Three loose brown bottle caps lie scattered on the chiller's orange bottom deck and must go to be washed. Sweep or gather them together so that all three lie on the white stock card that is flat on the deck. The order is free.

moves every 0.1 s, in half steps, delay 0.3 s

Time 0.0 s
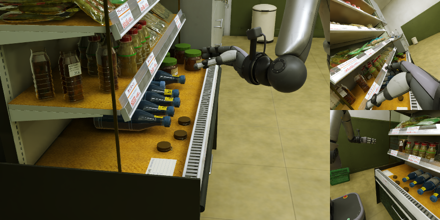C526 R514566453405515527527498596081t513490603i518589604m503590605r489590602e577515467

hold
Rm500499500
Ri498500500m500484499r500491501
Ri496500500m500463488r500464495
Ri496500500m501453468r502447472
Ri497500500m502466463r502458456
Rr502482465
Rr501497483
Rm500499495r500499494
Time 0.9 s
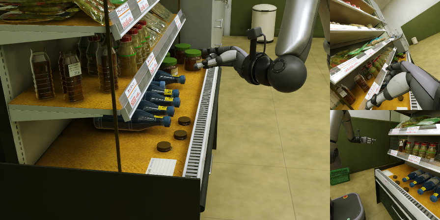C526 R514566453405515527527498596065t513490603i514589604m504544584r490542586e577515467

Rt500501500m500500496r500500495
R496512509499498498500t500509501i500492501
R492530523500496494500t500514501i500489501
R483558542499494488500t500508501i500493501
R475582559499490480500t500505500i500494500
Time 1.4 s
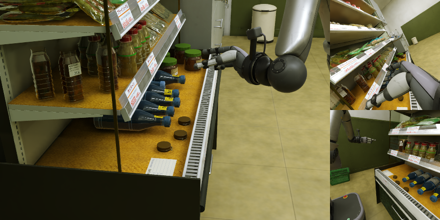C526 R514566453405515527527498596060t513491603i513588604m505537563r491533557e577515467

R470598573499486473500t500504500i500495500
R469608581499482467500t500515500i500485500m500500498r500500498
R469610583498480461500t500505500i500495500m500500499r500500499
R468612586497478457500t500498500i500502500m500500501r500500501
R467612584497476457500m500500501r500500501
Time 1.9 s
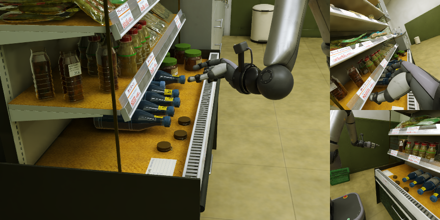C526 R510579463405525521521496598040t513504605i513574605m505537563r491534555e572517472

R467612584496476455500
R467612584498476455500
R467612584498476455500
R467614584498476457500
R467614582497478459500
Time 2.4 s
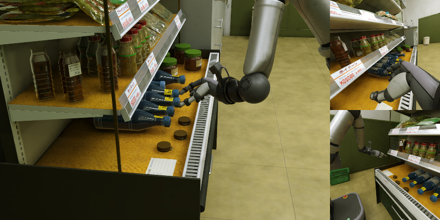C526 R504602479414550506504495600038t513505605i513574605m505537562r491534555e566522485

R466612580498480463500
R467610577497482468500
R470600571499486475500
R475588561499490482500
R481570545
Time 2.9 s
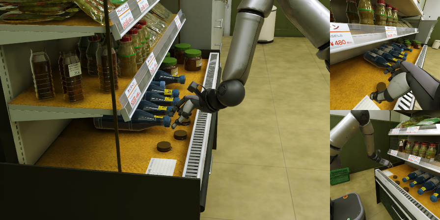C526 R498625494431572493488498599038t513505605i513574605m505537562r491534555e561531498

R488552530
R493534519
hold
hold
hold
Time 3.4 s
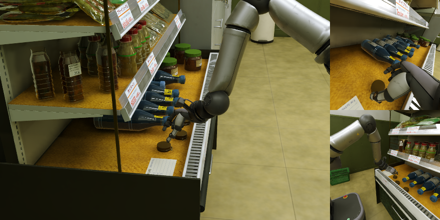C526 R494640504439579489482500598038t513505605i513574605m505537562r491534555e555542504

hold
hold
hold
R501496496
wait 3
R499500498
R498514499
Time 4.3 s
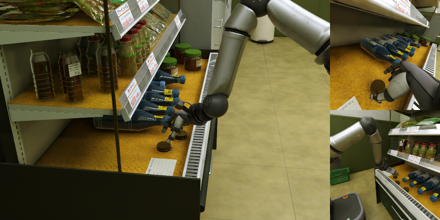C526 R493642505439579489483500598038t513505605i513574605m505537562r491534555e554543505

R496530501
R494542500502500499500
R494544500
R496536499
R498526499
R498514499
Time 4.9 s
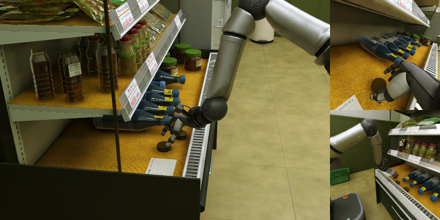C526 R493645505439579489483500598038t513505605i513574605m505537562r491534555e552546505

hold
hold
hold
Rt500504500i500496500
Rt500511500i500488500
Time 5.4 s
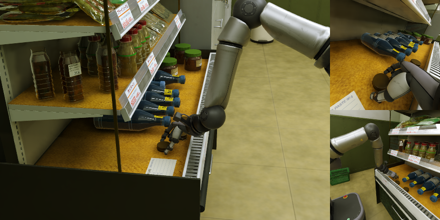C526 R492651505439579490483499598038t513505605i513574605m505537562r491534555e550551504

Rt500511500i500488500
Rt500510500i500490500
Rt500498500i500499500
Rt500503499i500494499m500500499r500500499
Rt501509499i501489498m500500497r500500497
Rt501513498i501488497
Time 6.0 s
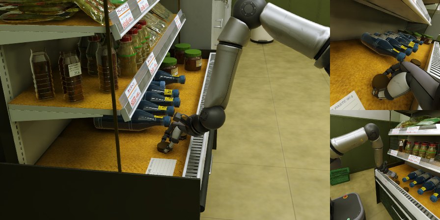C526 R492651505439579490483500598026t513513605i513564606m505537562r491534555e550551504

R502496499m500500497r500500498
R503486497t501515498i502487498m500500497r500500498
R504472491r500500498
R499460465m500500497r500500498
R492456432500498500500
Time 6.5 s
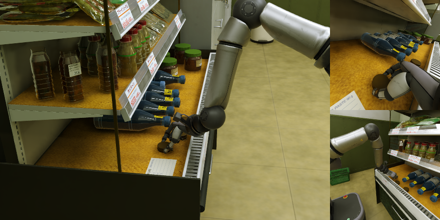C526 R492651505439579490483500598025t513513605i513562605m505537559r491534552e550551504

R484466398t501513498i501486497m500500498r500501498
R479478379m500500498r500501498
R477492380
R478500392498500499500
R484508419i501486497m500501499r500501499
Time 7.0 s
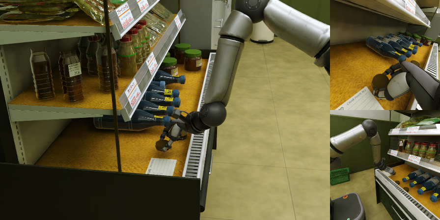C526 R491644495439579489482500598024t513513605i513563606m505537555r491534549e550546500

R489512445
R493510469
hold
hold
hold
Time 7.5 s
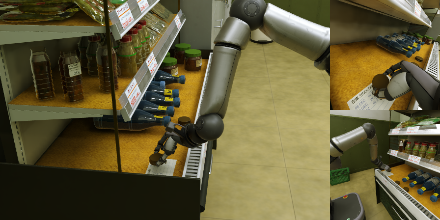C526 R487645478440579489482501598025t513513605i513563605m505538553r491536548e545548488

hold
hold
hold
hold
R501500502
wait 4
R499510496502500501500
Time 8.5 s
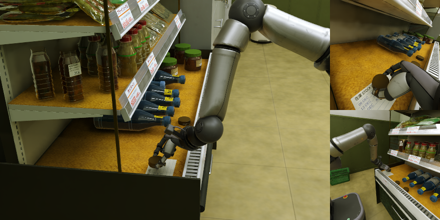C526 R486646477440579488482501598025t513513605i513563605m505538553r491536548e544550487

R495522495
R495528495
R495524497
hold
hold
hold
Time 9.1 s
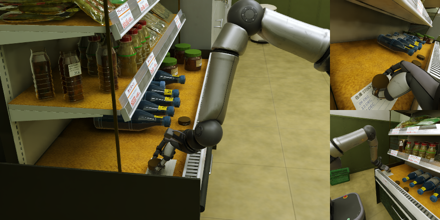C526 R486648476440579489482500598025t513513605i513563605m505538553r491536548e543552486

hold
R499502498t501510499i501490498
Rt500503500i500496500
Rt500499500i500501500
R502496499t500498500i500502500
R505486503t500497500i500503500
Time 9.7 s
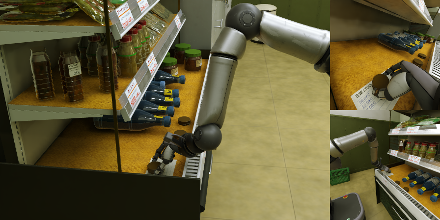C526 R485650476439579489482500598025t513513605i513563605m505538553r491536548e542554486

R511474509t500496500i500504500
R524466529t500493500i500509500m500499504r500499503
R538464554t500495500m500499506r500499504
R551468586m500499506r500499505
R558476611m500500505r500499504
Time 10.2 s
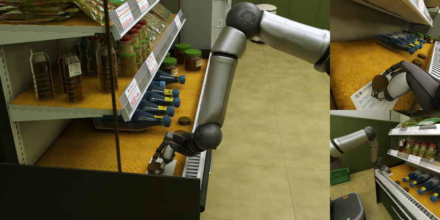C526 R486649477440579489482500598031t513509605i513566606m505538553r491536548e543553486

R558482627501500496500r500499504
R556488636502498491500m500500502
R553490639505496486500
R550492642505494482500
R545494641506492478500
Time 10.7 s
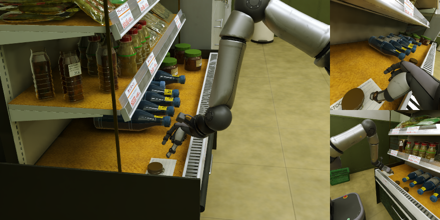C526 R494644493440579489482500598039t513504605i513574606m505537561r492534554e550545498

R541496642506492476500
R535498642504492478500
R531498637505494480500
R524500624504496484500
R519502605505496486500
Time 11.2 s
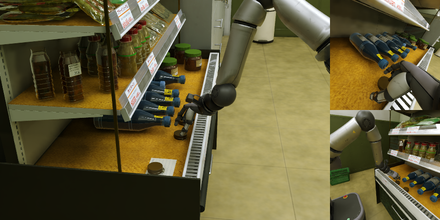C526 R504642520450586489478499597039t513504605i513574606m505536562r492533555e562539511

R512506580
R507508554
R504506530
R502504514
hold
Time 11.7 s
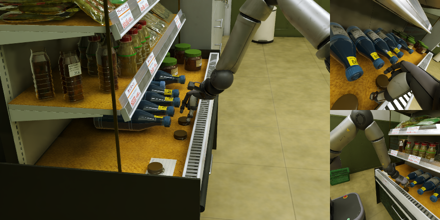C526 R509643544460591489474500597039t513504605i513574606m505536562r492533555e568539518

hold
hold
hold
hold
hold
R499498496
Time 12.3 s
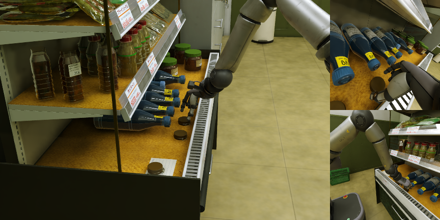C526 R510644548461591490474500597039t513504605i513574606m505536562r492533555e568540519

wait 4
R498508501
R496518501
R494528502
R494530500
R496524499
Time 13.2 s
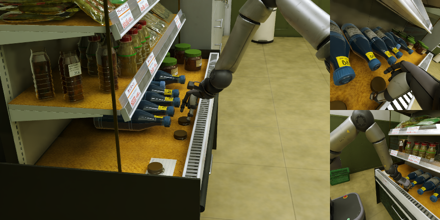C526 R509645547461591490474500597039t513504605i513574606m505536562r492533555e568540519

R498518499
hold
R499504498
hold
hold
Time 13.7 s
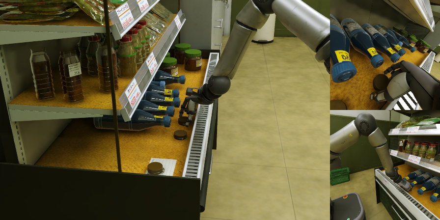C526 R508650548461591490474500597039t513504605i513574606m505536562r492533555e566545521

hold
Rt500507500i500493500
Rt500510500i500490500
Rt500510500i500490500
Rt500509500i500493500
Rt500504500i500497500
Rt500501499i500494499
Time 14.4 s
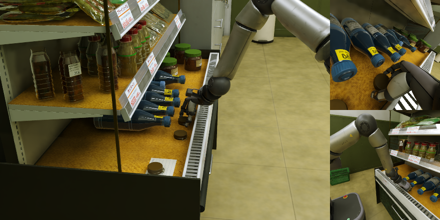C526 R508651548461591490474500597031t513509605i513568606m505536562r492533555e566546521

Rt500505499i501489498m500500498r500500498
Rt501510498i502486497m500500497
R502490499t501512498i501489498r500500497
R503476497t501515498i501487498m500500497
R505460480r500500498
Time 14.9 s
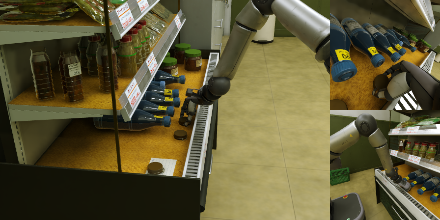C526 R508651548461591490474500597025t513512605i513562605m505536561r492534554e566546521

R506448453t501514498m500500497r500500498
R504450416t501513498i502486497r500500498
R497462385
R489476362m500500498r500501498
R482488351
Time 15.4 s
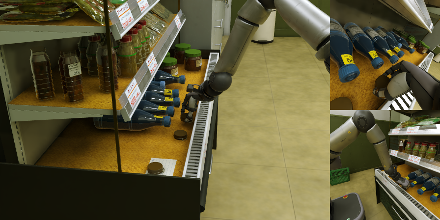C526 R509645544460591490474500597022t513515605i512561606m505536556r492534551e567541519

R474496347498500499500
R468502347m500501498r500501498
R463506350
R458508354
R456512365
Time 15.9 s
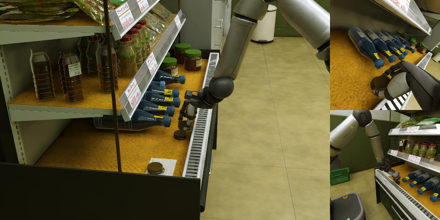C526 R505641518460591490474500597022t513515605i513561605m505537554r492535549e561534503

R457512381500498500500
R464514406
R471514433
R482512457
hold
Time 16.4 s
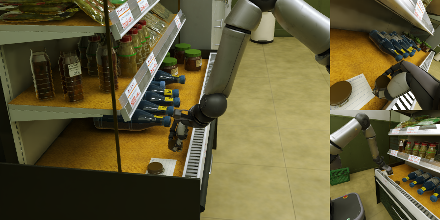C526 R497643492461591489474500597023t513515605i513561605m505538553r492535547e552536484

hold
hold
hold
hold
hold
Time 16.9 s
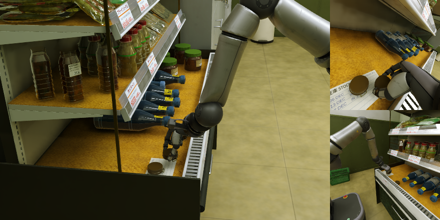C526 R494645485461591489474500596023t513515605i513561605m505538553r492535547e549539479

hold
R501498502
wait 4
R493512498
R488526495502502499500
R488532495
R491528496
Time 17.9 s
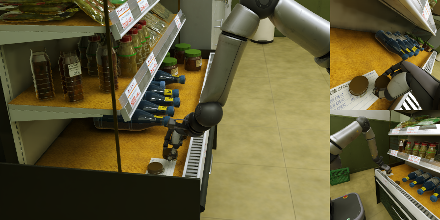C526 R494645485461591489473500596023t513515605i513561605m505538553r492535547e549539479

R495518497
hold
hold
hold
hold
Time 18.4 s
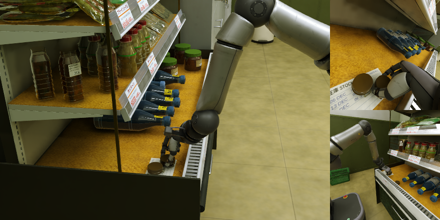C526 R492650485461592490474500597023t513515605i513561605m505538553r492535547e546544478

Rt501506499i501494499
R502500499t500499500i500499500
Rt500499500i500502500
R502496499t500498500i500503500
R504484501t500497500i500504500
R510472506t500493500i500508500m500499502r500499502
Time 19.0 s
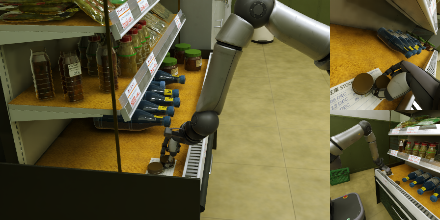C526 R492650484461592490474500597025t513513605i513562606m505538553r492535547e546544478

R524462529499498502500t500493500i500510500m500500505r500499504
R540460555499496502500m500500505r500499505
R554464589499494502500m500500505r500499505
R559474615499492504500m500500505r500500504
R555484630499490504500r500500503
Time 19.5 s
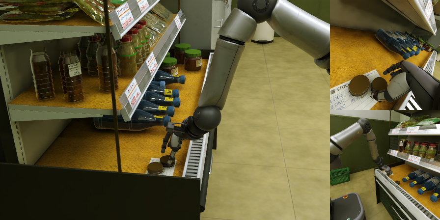C526 R494647487461591489474500597036t513506605i513572606m505537556r492534550e548541479

R546492635497488505500
R532500624m500500501
R520504609499492502500
R510508582
R503510557
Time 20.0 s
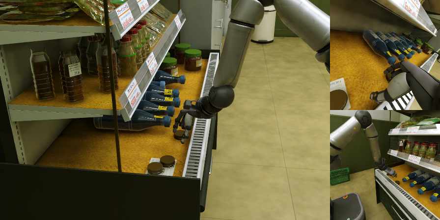C526 R503642509459590486468500595039t513504605i513574606m505537562r492534555e556535496

R500510531
R500506515
hold
hold
hold
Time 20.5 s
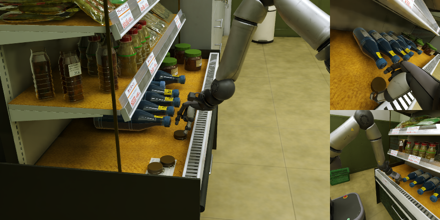C526 R505644523459590484465500594039t513504605i513574606m505537562r492534555e562537509

hold
hold
hold
R499498496
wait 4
R499508498
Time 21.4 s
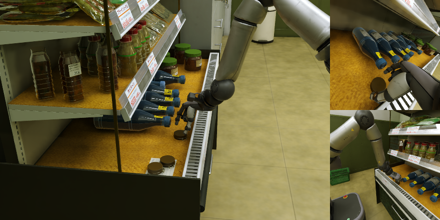C526 R505644523459590485465500594039t513504605i513574606m505537562r492534555e561538509

R498518499
R496528499
R496530499
R498526499
R499518498
R499510498
hold
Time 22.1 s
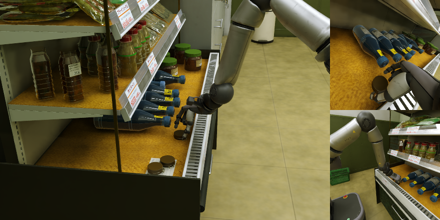C526 R504648523459590485465500594039t513504605i513574606m505537562r492534555e559541510

hold
hold
hold
R500498500502500499500
Rt500508500i500493500
Rt500511500i500489500
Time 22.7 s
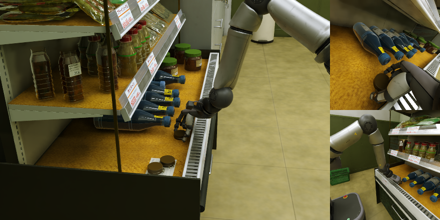C526 R504651523459590485465500594039t513504605i513574606m505537562r492534555e558543511

Rt500511500i500489500
Rt500510500
R501498498t500502499i500497499
Rt500506499i500492499m500500498r500500498
Rt500510498i501487497m500500497
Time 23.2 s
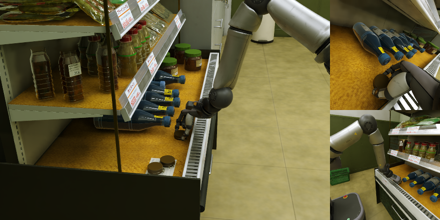C526 R504651523459590485465500594025t513514605i513565606m505537562r492534555e558543511

Ri501488498r500500497
R501490498t501514498i502486498m500500497
R504478499i501487498r500500498
R506462484500498500500m500500497r500500498
R507450459500492500500r500500498
R503450429500482500500
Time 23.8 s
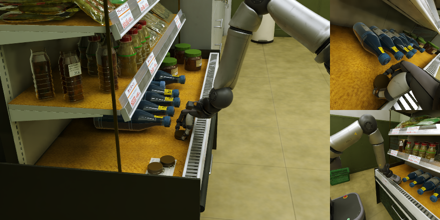C526 R504650523459590485465500594024t513514604i513563605m505537559r492534552e558543510

R498462401500468500500m500500498r500501498
R490476389500458500500
R483488386500452500500
R478494392500450500500m500501498r500501498
R477498394500448500500
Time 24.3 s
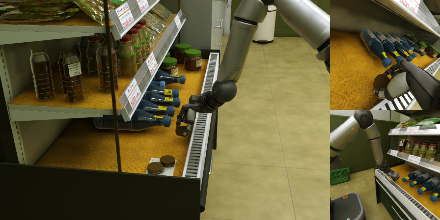C526 R505643514460590482458500591023t513514605i512563605m505537556r492534550e561536506

R474502397500448500500
R470504398500448500500
R465506396500450500500
R460508393500450500500
R459510395500456500500
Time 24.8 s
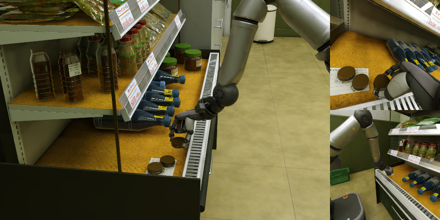C526 R501641493468590470431500572024t513514605i512563605m505538553r492536547e559535502

R459510403500464500500
R464512421500476500500
R471512442
R481512462
hold
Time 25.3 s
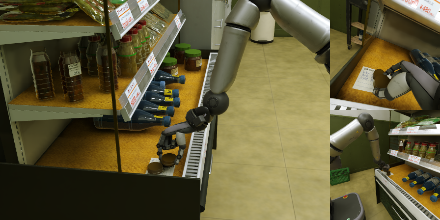C526 R494643473479590462412500548024t513514605i512563605m505538553r492536547e553539497

hold
hold
hold
hold
hold
